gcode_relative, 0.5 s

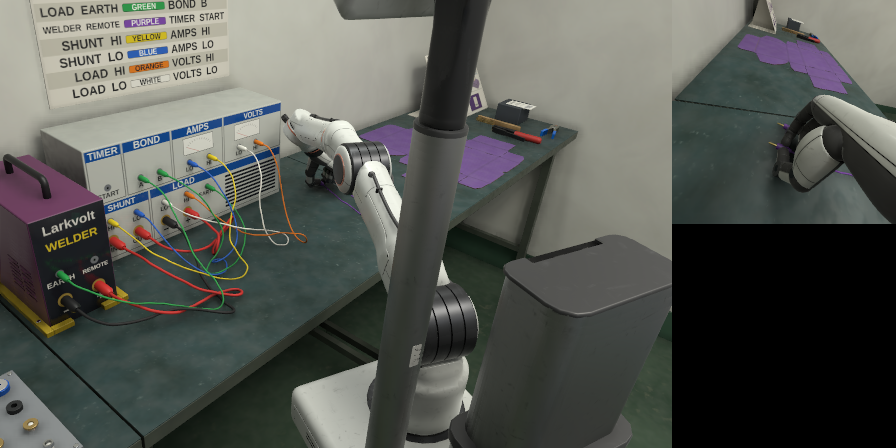R 907 -235 2, 32 2 -95, 7 -100 0, 0, tips 25 53 154, 26 78 156, 9 62 92, -14 58 83, -30 58 75. Base. Camera -440 486 717, 75 -44 -49, -47 -88 8

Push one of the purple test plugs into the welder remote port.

G91 G1 X-75.7 Y-17.3 Z82.3 A1.1 B-0.4 C-1.6 S0.0
M100 (thumb) -0.3 -1.6 0.6
M100 (index) -0.2 1.0 0.8
M100 (middle) 0.0 1.8 -1.4
M100 (ring) 0.4 1.6 -1.3
M100 (little) -0.4 1.0 -1.7
